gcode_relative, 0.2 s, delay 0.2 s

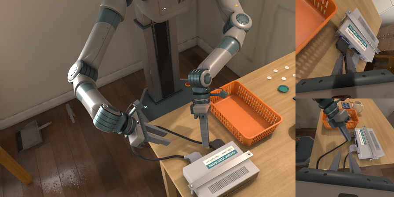R 662 -426 127, 17 63 -75, 97 -26 0, 30. L 718 -278 36, 51 -27 -82, 55 -63 55, 14. Camera 1154 -652 914, -65 25 -72, 49 86 -14

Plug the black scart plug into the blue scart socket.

T1 G91 G1 X1.1 Y2.0 Z-0.2
T2 G91 G1 X0.5 Y0.5 Z0.0 A0.0 B0.0 C0.0 S0.0
